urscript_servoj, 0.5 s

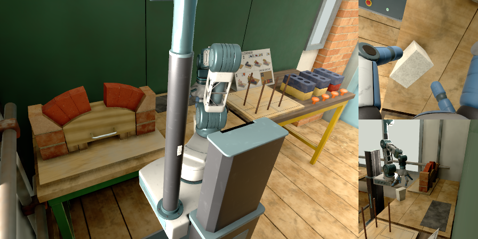R joints 55 -31 -18 137 -1 60 4, 360 -225 158, 1 0 -100, 89 -46 0, 76, tips 0 -48 157, 124 0 138, 0 47 157, -124 0 138. Torso joints 574. Base. Camera -483 424 783, 71 -45 -55, -50 -86 7
servoj([0.9586, -0.5376, -0.3100, 2.3928, -0.0121, 1.0537, 0.0632])
rq_move(135)
set_thumb([0.000, -0.048, 0.157])
set_index([0.124, 0.000, 0.138])
set_middle([0.000, 0.047, 0.157])
set_ring([-0.124, 0.000, 0.138])
set_torso([0.574])
set_base([0.000, 0.000, 0.0000])

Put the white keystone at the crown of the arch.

servoj([0.9827, -0.5270, -0.2603, 2.4130, -0.0054, 0.9850, 0.0170])
rq_move(134)
set_thumb([0.000, -0.047, 0.157])
set_index([0.124, 0.000, 0.139])
set_ring([-0.124, 0.000, 0.139])
set_base([0.000, 0.000, 0.0001])
